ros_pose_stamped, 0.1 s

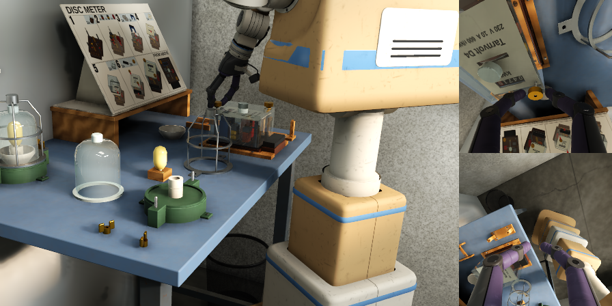R 303 -178 230, 0 0 -100, -96 -27 0, 15, tips 0 -16 146, 0 15 147. L 404 134 125, 38 17 -91, -41 91 0, 32, tips 0 25 146, 0 -24 147. Base. Camera -777 726 413, 84 -45 -31, -46 -89 5
right_pose: {position: {x: 0.3026, y: -0.1776, z: 0.2300}, orientation: {x: -0.796, y: 0.605, z: -0.001, w: 0.001}}
right_gripper: {position: 0.0149}
right_thumb: {thumb_x: 0.0000, thumb_y: -0.0160, thumb_z: 0.1459}
right_index: {index_x: 0.0000, index_y: 0.0155, index_z: 0.1467}
left_pose: {position: {x: 0.4038, y: 0.1336, z: 0.1248}, orientation: {x: -0.203, y: 0.956, z: 0.045, w: 0.209}}
left_gripper: {position: 0.0323}
left_thumb: {thumb_x: 0.0000, thumb_y: 0.0246, thumb_z: 0.1462}
left_index: {index_x: 0.0000, index_y: -0.0242, index_z: 0.1467}
base: {forward: 0.0000, left: 0.0000, turn_left: 0.000}

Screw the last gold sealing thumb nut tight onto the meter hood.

right_pose: {position: {x: 0.3027, y: -0.1778, z: 0.2300}, orientation: {x: -0.796, y: 0.605, z: -0.001, w: 0.001}}
right_gripper: {position: 0.0148}
right_thumb: {thumb_x: 0.0000, thumb_y: -0.0168, thumb_z: 0.1459}
right_index: {index_x: 0.0000, index_y: 0.0153, index_z: 0.1467}
left_pose: {position: {x: 0.4049, y: 0.1333, z: 0.1261}, orientation: {x: -0.330, y: 0.931, z: 0.051, w: 0.147}}
left_gripper: {position: 0.0325}
left_thumb: {thumb_x: 0.0000, thumb_y: 0.0247, thumb_z: 0.1461}
left_index: {index_x: 0.0000, index_y: -0.0238, index_z: 0.1466}
